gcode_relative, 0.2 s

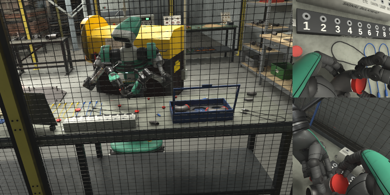R 523 -33 172, 13 37 -92, 92 29 25, 33, tips 13 21 124, 24 68 125, 6 71 125, -10 43 56, -22 42 51. L 516 -13 139, -45 -81 -37, -72 8 69, 34, tips 13 -26 123, 23 -74 126, 5 -75 126, -10 -43 56, -22 -42 51. Base. Camera 2193 182 809, -92 -2 -40, 0 100 -6

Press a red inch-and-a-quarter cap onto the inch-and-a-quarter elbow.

T1 G91 G1 X0.4 Y0.9 Z-2.1 A0.0 B0.0 C0.0 S18.4
T2 G91 G1 X0.0 Y0.0 Z0.0 A0.0 B0.0 C0.0 S18.9
